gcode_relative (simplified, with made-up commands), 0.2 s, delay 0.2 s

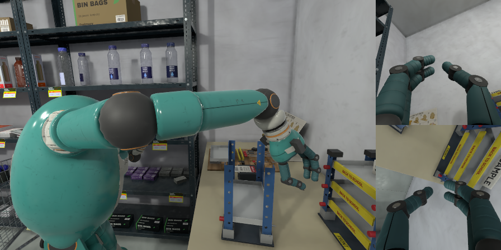R 611 -443 281, 53 -6 -85, 84 18 51, 19, tips 0 -18 146, 12 18 147, -12 17 147. L 292 253 322, 50 -26 83, -5 -96 -27, 12, tips 0 15 146, 12 -14 147, -12 -14 147. Base. Camera 209 -848 539, 23 95 -21, 97 -24 -3

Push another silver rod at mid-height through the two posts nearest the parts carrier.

T1 G91 G1 X0.0 Y0.0 Z0.0 A0.0 B0.0 C0.0 S18.8
T2 G91 G1 X0.0 Y0.0 Z0.0 A0.0 B0.0 C0.0 S12.5
M100 (base) 3.6 2.1 0.7
